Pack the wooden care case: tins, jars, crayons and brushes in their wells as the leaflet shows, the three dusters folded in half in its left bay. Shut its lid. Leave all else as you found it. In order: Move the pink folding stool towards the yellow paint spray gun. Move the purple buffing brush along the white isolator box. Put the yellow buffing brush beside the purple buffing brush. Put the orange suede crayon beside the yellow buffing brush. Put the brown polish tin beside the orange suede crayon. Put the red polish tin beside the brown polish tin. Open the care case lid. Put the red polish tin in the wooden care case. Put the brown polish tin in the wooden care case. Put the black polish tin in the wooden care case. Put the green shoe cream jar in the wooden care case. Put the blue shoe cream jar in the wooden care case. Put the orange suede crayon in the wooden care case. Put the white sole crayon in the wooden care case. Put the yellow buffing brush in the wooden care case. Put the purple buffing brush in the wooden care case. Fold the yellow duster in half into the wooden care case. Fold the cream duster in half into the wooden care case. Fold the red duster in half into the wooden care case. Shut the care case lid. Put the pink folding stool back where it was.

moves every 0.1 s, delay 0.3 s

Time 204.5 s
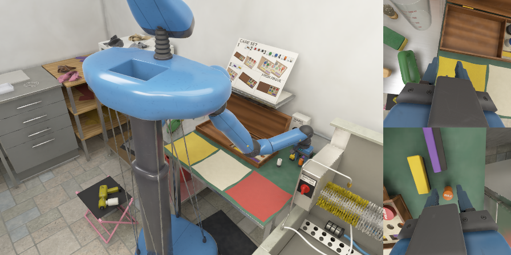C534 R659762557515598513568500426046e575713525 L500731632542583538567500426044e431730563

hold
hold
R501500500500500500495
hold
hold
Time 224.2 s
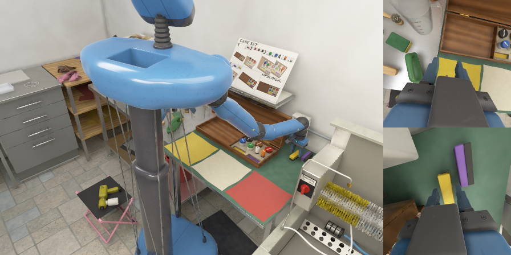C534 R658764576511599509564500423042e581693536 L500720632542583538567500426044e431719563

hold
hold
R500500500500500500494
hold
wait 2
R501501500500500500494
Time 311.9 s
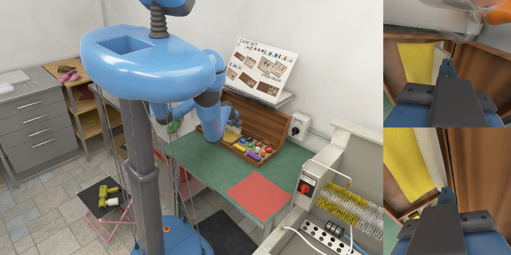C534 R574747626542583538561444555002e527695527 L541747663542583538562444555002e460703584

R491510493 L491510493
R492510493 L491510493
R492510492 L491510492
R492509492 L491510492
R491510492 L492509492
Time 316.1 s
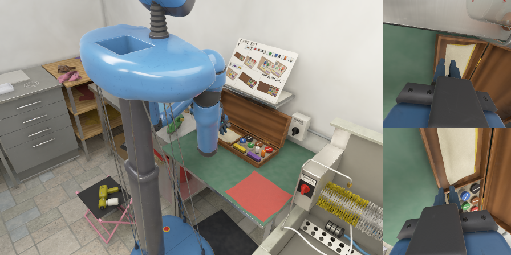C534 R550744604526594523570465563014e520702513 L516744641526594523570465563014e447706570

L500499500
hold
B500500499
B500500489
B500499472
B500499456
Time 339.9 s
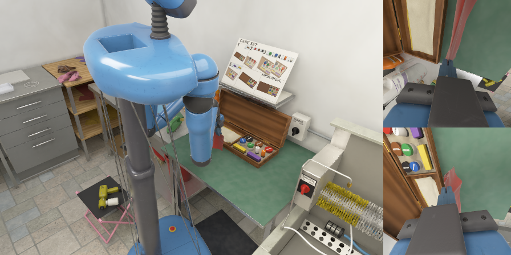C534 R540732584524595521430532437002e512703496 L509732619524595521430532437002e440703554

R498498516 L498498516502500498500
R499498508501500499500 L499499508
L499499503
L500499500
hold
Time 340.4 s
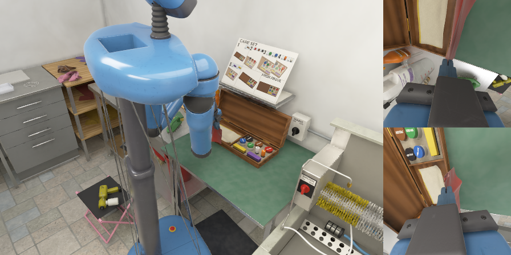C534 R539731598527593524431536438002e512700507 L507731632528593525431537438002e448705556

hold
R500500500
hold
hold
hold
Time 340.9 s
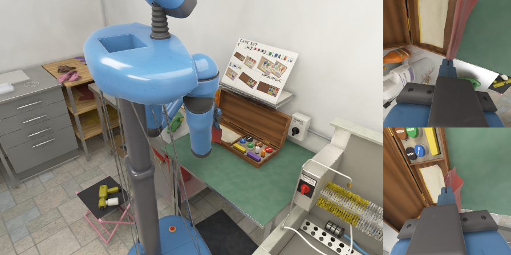C534 R539730598528593525431537438002e512700508 L507731632528593525431537438002e448705557

hold
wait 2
R505500505501500499500 L505500505501500499500
R511501510502500498500 L511500510
R517501514502500498500 L517501514502500498500
R520501517502500497500 L520502517503500497500
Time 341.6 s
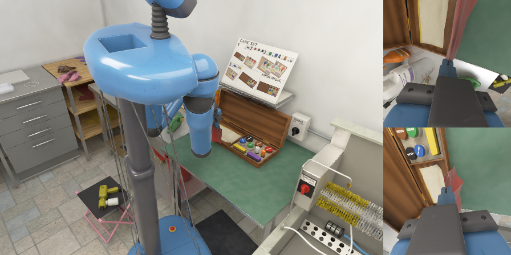C534 R539731598528593525431537438002e512700508 L507731633528593525431537438002e448705557

R521501519503500497500 L521501519503500496500
R521501519503500497500 L521501519503500496500
R521500518503500497500 L520501518503500497500
R521500518503500497500 L520500518503500497500
R520501518503500496500 L521500518503500497500
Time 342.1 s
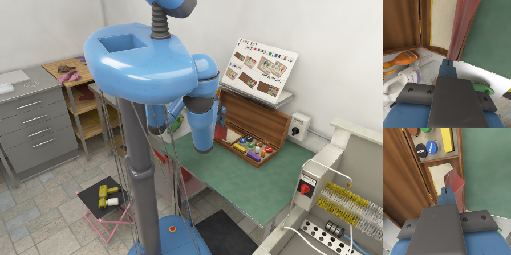C534 R549731607532590529433543440002e515697513 L517731642533590529433543440002e453706564

R521500518503500496500 L521500518503500497500
R521500518503500497500 L521500518503500497500
R521500518503500497500 L521500518503500496500
R521500518503500497500 L520500518503500496500
R520501518503499497500 L520501518503500497500
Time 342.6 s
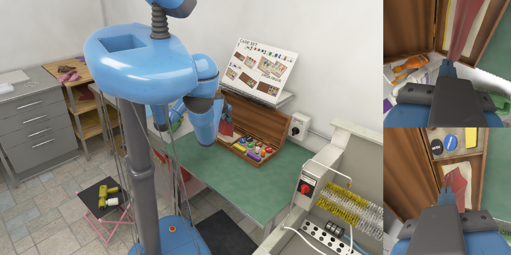C534 R560732617538586533436550442002e519693520 L529732652537587534435550443002e459706572

R519503518502499498500 L520503518502500498500
R519505517502500498500 L519505517501500498500
R518507515 L518507516
R515508513 L515508513
R512506511 L512506510501499500500
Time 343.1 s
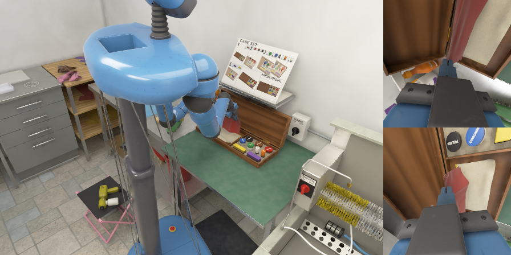C534 R573733628542583538439556445002e525685530 L541733663542583537438556445002e467705582

R508504507 L508504507
R504502503 L504502503
hold
hold
L499499500
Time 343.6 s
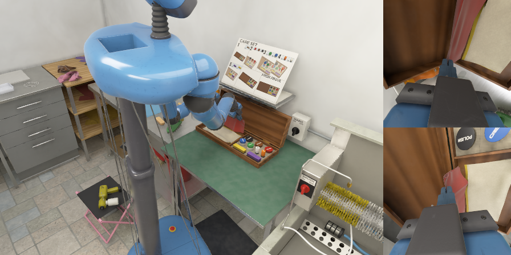C534 R579737634542582538439557445002e529679536 L547737668542582538439557445002e471704586

hold
hold
hold
hold
hold
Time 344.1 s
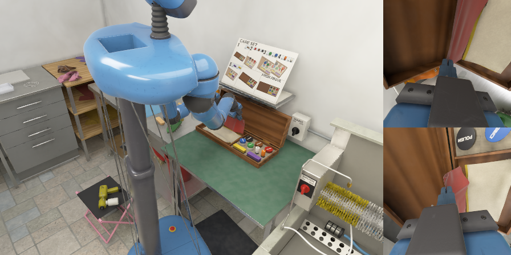C534 R579737634542582538439557445002e528679536 L547737668542582538439557445002e471704586

hold
hold
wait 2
R498502498 L498502498
R496505496 L496505496
R493508494 L493508494
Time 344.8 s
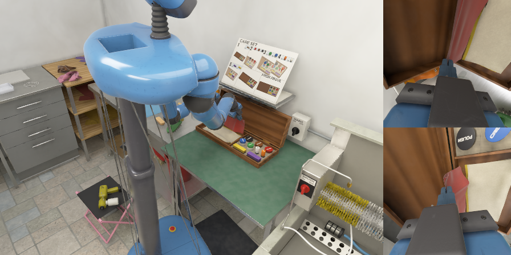C534 R579737634542582538439557445002e528679536 L547737668542582538439557445002e471704586

R492510493 L492510493
R492510493 L492511493
R492510493 L492510493
R492510493 L492511492
R492511493 L492510493
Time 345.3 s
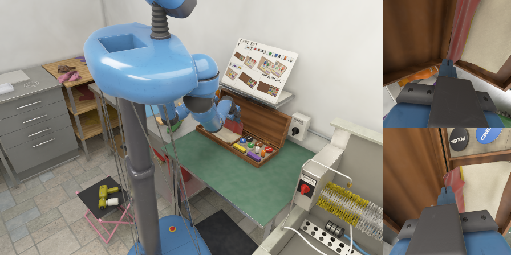C534 R576741631542582538439557445002e527681533 L544741666542582538439557445002e469704583

R492511493 L491510493
R491510492 L492510493
R491510492 L492510492
R492510492 L491510492
R492510492 L491510492
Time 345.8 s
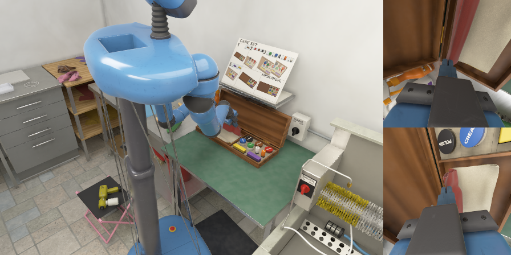C534 R571747627542582538439557445002e524687528 L539747661542582538439557445002e464706577

R492509493 L492510493
R492510493 L492510493
R491510493 L491510493
R491510492 L491510492
R491509492 L491509492
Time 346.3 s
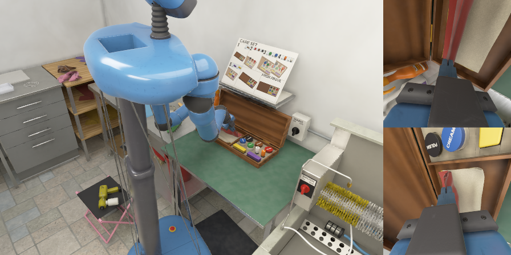C534 R567752623542582538439557445002e522689525 L535752657542582538439557445002e460706574

R491509492 L491508492
R491509491 L491509492
R491508492 L491508492
R491508492 L491508491
R491507492 L491507492
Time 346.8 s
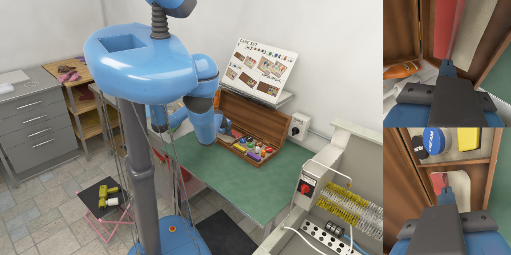C534 R562758618542582538439557445002e519693520 L530758653542582538439557445002e456706569

R492506493 L492506493
R494505494 L494505494
R495503496 L495503496
L497502498
R499501499
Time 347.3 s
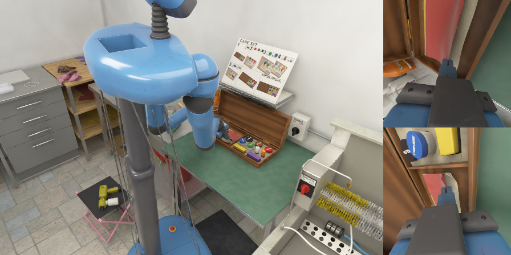C534 R557762614542582538439557445002e517696516 L526762649542582538439557445002e453706564

hold
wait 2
R501499500500500500512 L501498500500500500512
R501498501 L501498501
R501498501 L501498501
hold
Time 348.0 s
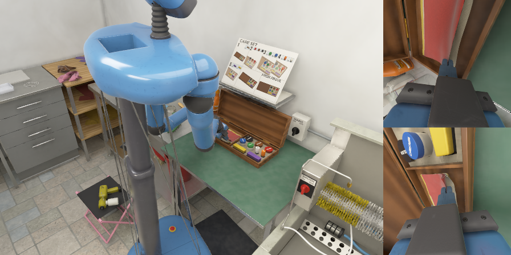C534 R556763614542582538439557445002e516696515 L525763648542582538439557445002e452706563

hold
hold
hold
R496495497 L496495497
R492489493 L492490493
R489484490499500501500 L489485490499500501500
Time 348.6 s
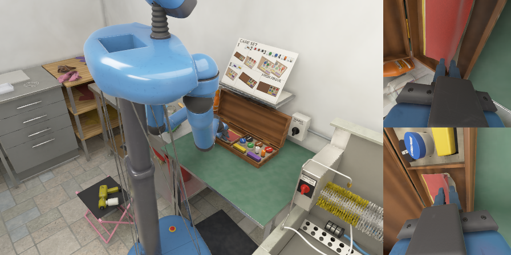C534 R557762614542582538439557445014e516696515 L525762648542582538439557445014e452706563

R488481489497500503500 L488481489498500503500
R490481491496500505500 L490481491496500504500
R492483494495500506500 L492482493494500506500
R494484495494500506500 L493483495494500507500
R495484495494500506500 L494484495494500507500
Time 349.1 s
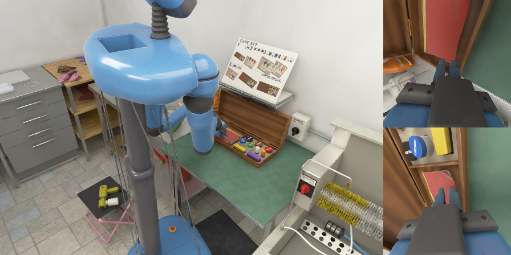C534 R552756610540584536438554444014e514698510 L521756645540584537438555444014e449705559

R495484495494500506500 L495485495494500506500
R494485495495500506500 L495486495495500505500
R495488495496500505500 L495489496496500504500
R497492496497500503500 L496492496497500504500
R498496499 L498495498
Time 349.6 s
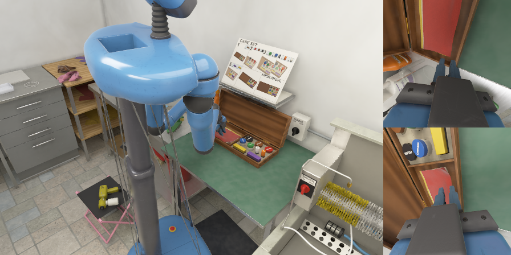C534 R549747607530591527432541439014e515698512 L517747641530591527432541439014e452706562

hold
hold
hold
hold
R501500498500501500500 L502500499500501500500 B500500501
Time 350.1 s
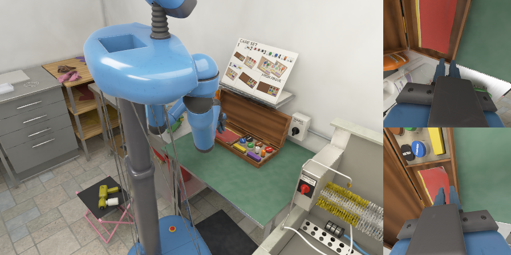C534 R547743605526594523431535437014e516697514 L515743640525594523430534437014e453706564

R502500497 L503500498 B500500503
R503500496500501500500 L505500497500501500500 B500500506
R505499495500502500500 L507500497500502500500 B501500508
R506499493500502500500 L508499496500502500500 B501501510
R507500492500502500500 L509500495500502500500 B501501512
R508501491499503500500 L511500494500503500500 B501501513
R509500490500504500500 L513500493500504500500 B502500515
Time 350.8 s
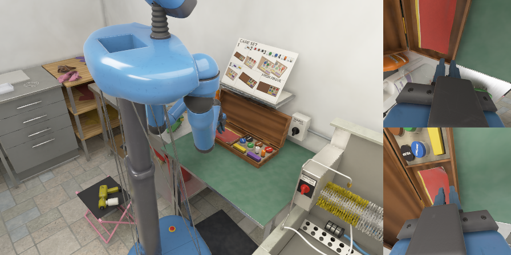C534 R547743605526594523430535437014e516697514 L516743640525594523430534437014e453706565

R510499489500504500500 L514500492500504500500 B502500517
R511500487500503500500 L515500491500503500500 B501500519
R512500486500504500500 L517499491500504499500 B501501520
R511500486500504500500 L517499490500504499500 B502501521
R512499486500504500500 L517499490500504500500 B502501522
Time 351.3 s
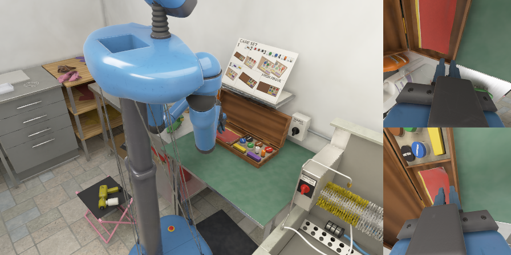C534 R547743605526594523430534438014e518699514 L516743640525594523430534438014e451706566

R513500485500505500500 L519500490499505500500 B502501522
R513500485500505500500 L520500490499505500500 B502501523
R513501484499505500500 L519500489500505500500 B502500523
R513500484500505500500 L519500489500505500500 B502500523
R513499484500505500500 L519499489500505500500 B502501523
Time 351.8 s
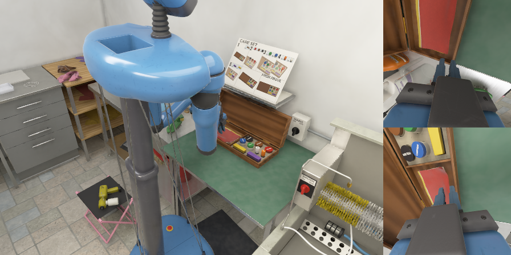C534 R547743605525594523430535438014e519701513 L516743640525594523430534437014e449706568

R513500484500504500500 L518499489500505499500 B502501523
R513500486500504500500 L518500490500504499500 B502501523
R512500486500504500500 L517500491500504500500 B502500522
R511499487500504500500 L517500491500504500500 B502501520
R511500487500504499500 L516500491500504500500 B502501519
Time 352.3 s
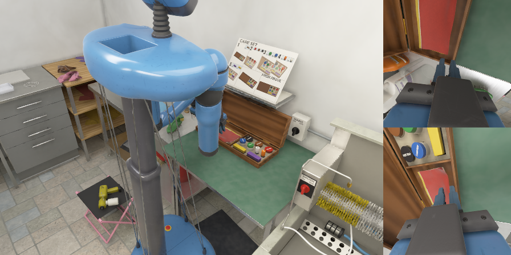C534 R548743605525594523430534437014e521703514 L516743639526594523430534438014e447706570

R510500488500504499500 L515499492500504500500 B501501518
R509500489500504500500 L513499493500503500500 B501500516
R508499490499503500500 L511499493500503500500 B501500514
R507500491499502500500 L510500494500503500500 B501500513
R507500493500502500500 L509500495 B501500511
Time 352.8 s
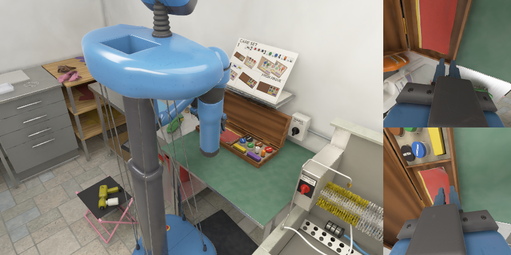C534 R547743605526594523430535437014e522704514 L516743640525594523430534438014e446706572

R506500494500502500500 L507500496500502499500 B501500509
R504500496 L505500497 B501500507
R502500497500501500500 L503500498 B500501505
L502499499
hold
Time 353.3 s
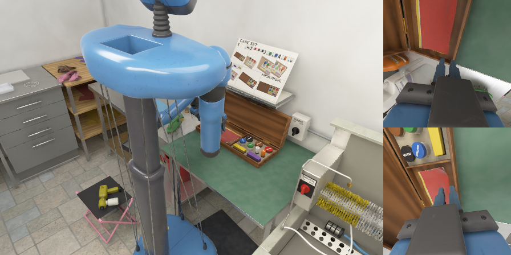C534 R548743605525594523430534437014e523705514 L516743640526594523430535438014e445706572

hold
hold
R502499499500500500540 L501499499500500500530
R507497496501500501540 L501497497498497499500
R513494491502500503540 L502495494496494498500
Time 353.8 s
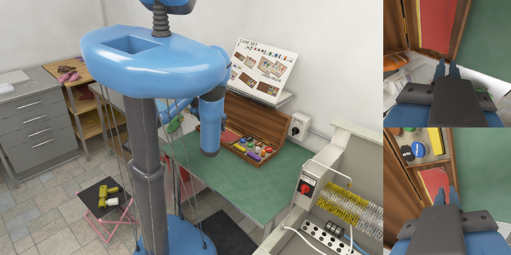C534 R547743605525594523430534437014e523705514 L516743640526594523430535437014e445706572

R520490487503500504540 L504492491494492497500
R525488484503500504540 L505490488492491497500
R527488483503500504537 L506489488492490497500
R528488483503501505500 L505489488492489497500
R527488483503501505500 L505490488492489497500
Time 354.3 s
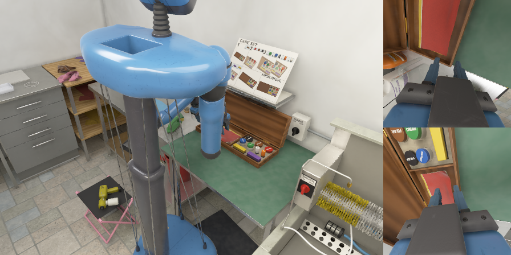C534 R554740601521594526428533438047e524705510 L517740637527594519438532429044e445706573

R526488483503500504500 L505490488492490496500
R526488483503500504500 L505489488492490496500
R527488483503500504500 L505489488492489497500
R528488484504500504500 L506489489492489497500
R527488485504501505500 L505489489492490497500
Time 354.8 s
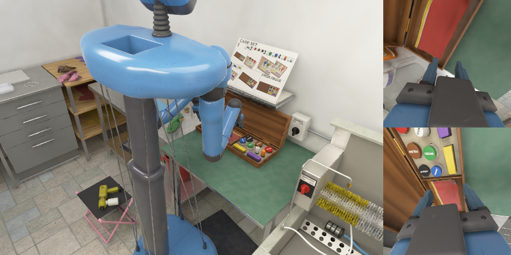C534 R568734592514594531426530441076e526706507 L520735631530595511454525415044e446706573

R528488486504501506500 L506489488492490496500
R529489488504500506500 L506490488492490496500
R530490490504500506500 L505490489492490496500
R531490490504501506500 L505489489492489497500
R531490491504501506500 L506490488493489497500
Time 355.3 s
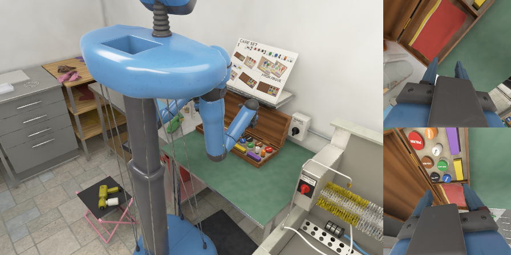C534 R583727584505592538422527443076e531705507 L523729624535594504474514404044e447706574

R530489491505500506500 L508491488494488497500
R530489490505500507500 L508493489497487498500
R531490490505501507500 L508494488499487499500
R531490491505501506500 L507496488500487499500
R530489491505500506500 L507497489500486499500
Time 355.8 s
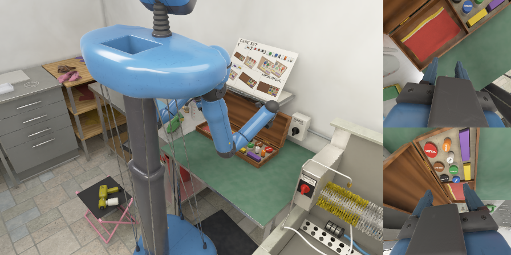C534 R600721579494589546419522445076e543702511 L526724618540592499496501400044e447706573

R530489491504500507500 L508496489500486499500
R530489491504500507500 L508496489500487500500
R531489494505501506500 L508496489500487500500
R531489497506501507500 L508496489500487499500
R531489504506500508500 L508496489500486499500
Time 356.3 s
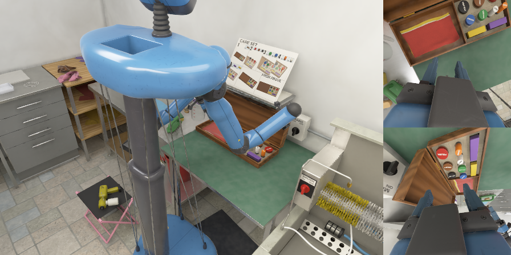C534 R619715573481582554416515448076e562695513 L531721611541591511524500403044e446706570

R530489511506500508500 L507496489500486499500
R528491518505501507500 L507496489500487500500
R526493521505501506500 L507496489500487500500
R522496523504501505500 L507496490500488499500
R517499522502501503500 L506497491500489499500
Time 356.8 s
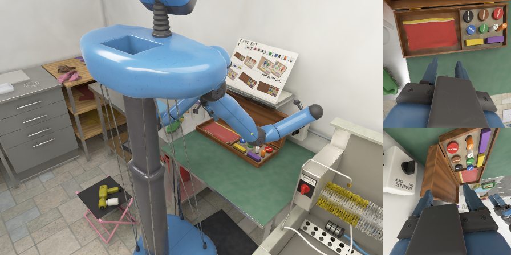C534 R634710574471573562414509449076e577685514 L535719606538590520546500411044e448706570

R512501518 L504498492500491500500
R508502514 L503498494500494500500
R504501508 L501498497500497500500
L500499499
hold
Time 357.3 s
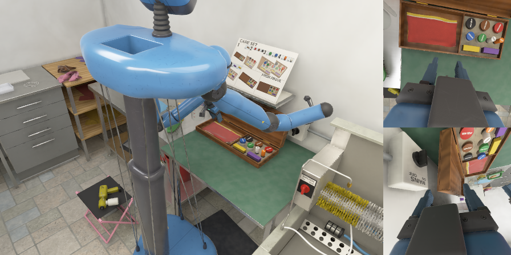C534 R646708587466566566413505451076e591668521 L539717600533590529565500424044e453705569

hold
hold
R499503502
R497506505
R495508508
R495509510
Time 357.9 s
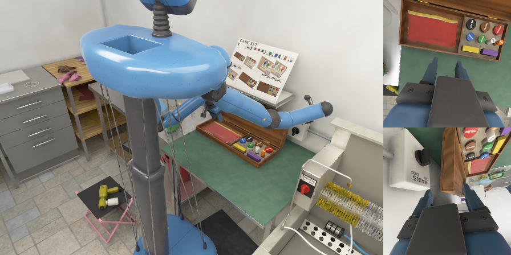C534 R646709588466567566413505451076e591668522 L539717600532590529567500426044e453705569

R495509510
R495509510
R494510510
R495509510
R495509509
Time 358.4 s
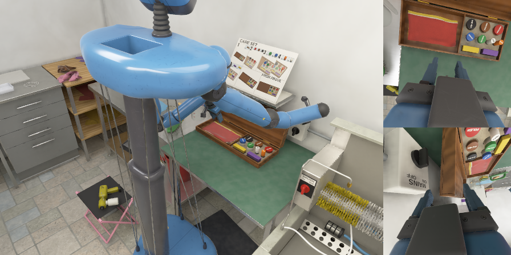C534 R644713592466567566413505451076e590668524 L539717600532590529567500425044e453705569

R496508507
R496506506
R497504505
hold
hold
